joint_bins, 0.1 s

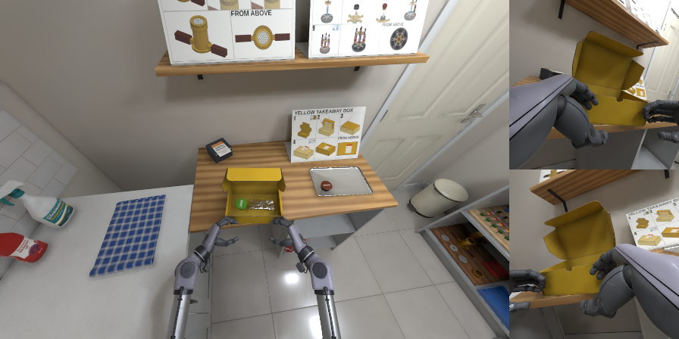R joints -7 -3 104 67 -39 -16, 499 -78 50, 33 82 -46, 90 -14 41, 50, tips 15 15 124, 23 79 125, 5 79 126, -14 79 121, -35 80 109. L joints -7 -1 105 67 -39 -16, 499 84 50, 33 -82 -46, -90 -13 -41, 50, tips 15 -15 124, 23 -79 125, 5 -80 125, -14 -79 122, -35 -80 110. Torso joints 652. Base. Head 0 50. Camera 237 0 766, 64 0 -77, 0 -100 0

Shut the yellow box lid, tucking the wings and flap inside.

136 128 120 128 128 128 132 128 128 128 128 128 128 128 128 128 128 128 128 128 128 128 136 128 121 128 128 128 132 128 128 128 128 128 128 128 128 128 128 128 128 128 128 128 128 128 128 128 128 128
